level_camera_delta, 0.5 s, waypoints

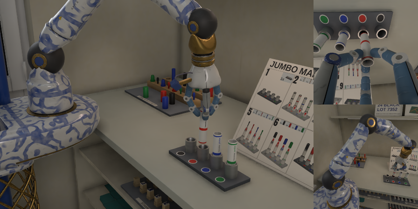R 127 371 951, 7 99 15, -4 -15 99, 17, tips 0 -14 146, 15 9 146, -16 9 145. Base. Camera 522, 0 34 94, 100 1 0

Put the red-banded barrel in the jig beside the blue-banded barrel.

R501506499501500497485t500510495i487492493m512493494 B500500500
